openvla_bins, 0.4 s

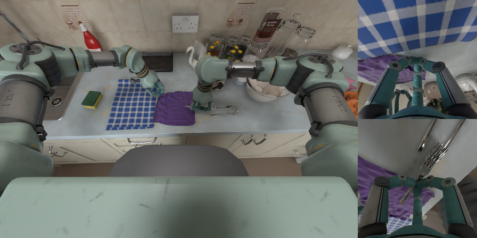R 104 -53 656, 0 50 87, -4 87 -50, 2, tips 0 -13 132, 6 4 131, -6 4 131. L -103 -148 721, 37 40 84, -36 -77 53, 0, tips 0 5 148, 7 -4 147, -6 -2 148. Base. Head 0 60. Camera 1486, 0 -50 -87

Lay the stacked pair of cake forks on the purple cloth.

98 110 140 127 128 126 0 128 128 128 128 128 128 128 128 128 128 128 128 128 128 128 101 128 128 128 128 128 128 128 128 128 128 128 128 128 128
